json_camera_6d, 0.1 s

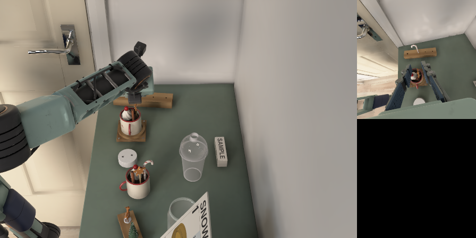R -118 -74 1275, -7 10 99, 99 -7 7, 32. Camera 1842, 1 -72 -69
{"arm": {"position": [-0.118, -0.074, 1.275], "rotation": [-0.077, -0.993, 0.094, 0.995, -0.071, 0.073], "gripper": 0.032}}

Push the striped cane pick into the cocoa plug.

{"arm": {"position": [-0.119, -0.089, 1.288], "rotation": [-0.189, -0.974, 0.123, 0.971, -0.167, 0.172], "gripper": 0.032}}
